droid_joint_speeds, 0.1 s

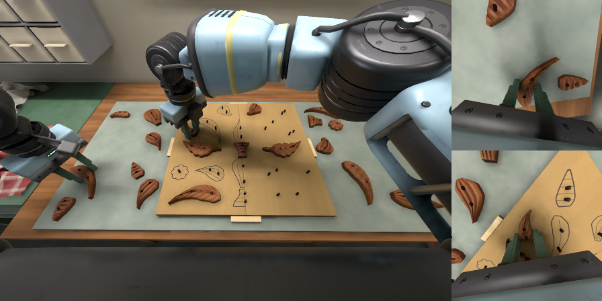R joints 137 -8 -106 65 -71 80 16, 530 102 39, 0 0 -100, 81 -58 0, 26. L joints 113 80 -76 128 90 -93 -68, 399 369 28, 0 0 -100, -91 43 0, 30. Torso joints 294. Base. Head 0 55. Camera 220 0 383, 57 0 -82, 0 -100 0

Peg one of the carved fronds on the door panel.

[0.00, 0.00, 0.00, 0.01, 0.00, 0.00, 0.01, 1.00, 0.51, 0.01, -0.55, 0.01, 0.04, 0.09, 0.00, 1.00, 0.000, 0.000, 0.000, 0.00, 0.00, 0.00]
